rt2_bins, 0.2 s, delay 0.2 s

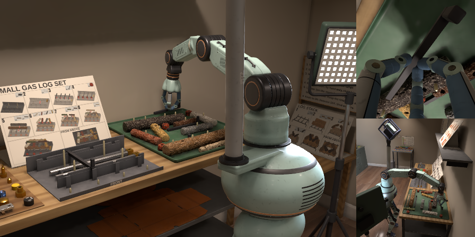R 696 -168 67, 10 1 -99, -98 -19 -10, 8, tips 0 -15 147, 6 8 144, -7 8 145. Base. Camera -848 1095 636, 73 -62 -30, -64 -77 3

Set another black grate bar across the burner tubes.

0 113 156 141 122 130 188 255 128 129 127 129 127 127 127 127 128 128 128 128
